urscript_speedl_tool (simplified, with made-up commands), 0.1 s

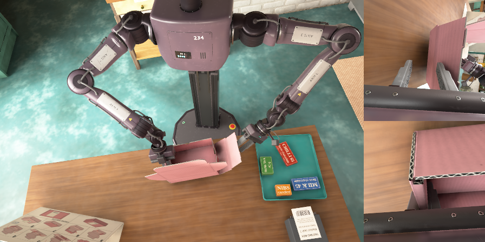R -209 1181 385, 17 87 -45, 98 -15 10, 9. L 115 1112 447, -72 58 -39, -60 -80 -6, 45. Base. Camera 1207, -11 88 47, 99 12 0

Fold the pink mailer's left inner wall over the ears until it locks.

right: speedl(in_tool([0.001, 0.008, 0.000, 0.30, 0.01, -0.26]), a=5)
right: rq_move(255)
left: speedl(in_tool([-0.015, 0.012, 0.080, -0.08, -0.01, -0.03]), a=5)
left: rq_move(149)
set_base([0.000, 0.000, 0.00])
